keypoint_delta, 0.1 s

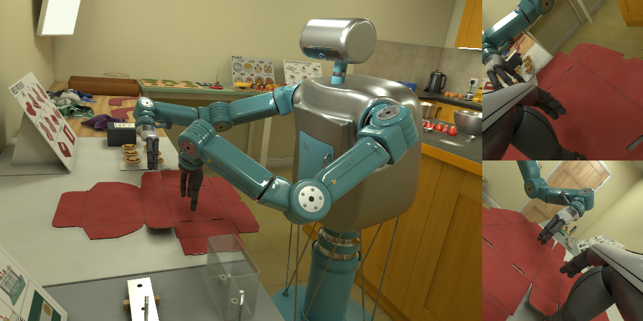R -243 401 1083, 11 93 -36, 28 -38 -88, 85, tips 15 -3 125, 21 95 127, 4 98 125. L -95 417 892, 0 100 -1, 31 -1 -95, 69, tips 15 -8 125, 21 -90 126, 4 -93 125. Base. Camera 458, 3 31 95, 100 -10 0

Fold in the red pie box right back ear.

R500500500499501504501498496t500498499i500504498m500500500 L507519531501500498498499507t500505500i500498500m500500500 B500500500
